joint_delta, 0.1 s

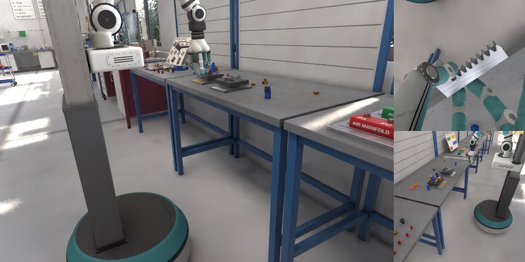R joints 4 16 132 0 32 -3, 444 -28 963, 1 0 -100, 100 -4 1, 21, tips 0 -16 150, 113 -37 129, 10 15 148, -13 17 149, -113 -37 129. Torso joints 741. Base. Camera -99 -1179 1150, 38 86 -35, 90 -42 -6

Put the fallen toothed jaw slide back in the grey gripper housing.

R500500499500501500485t500504498i500501500m500497499r501496499l500500500 B504502500
